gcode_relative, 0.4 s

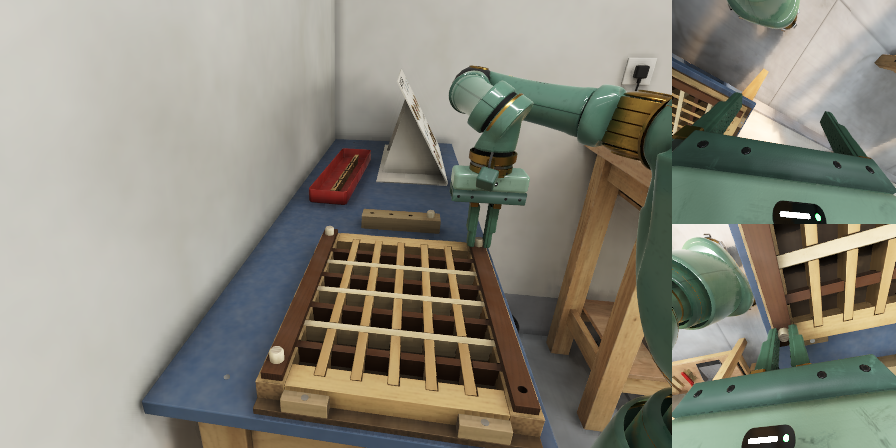R 393 -222 46, 0 0 -100, 94 -34 0, 15. L 355 207 221, 0 0 -100, 0 100 0, 110. Base. Camera 742 350 361, -16 -89 -42, -98 18 0

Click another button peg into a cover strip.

T1 G91 G1 X0.0 Y0.1 Z7.4 A0.0 B0.0 C0.0 S0.0
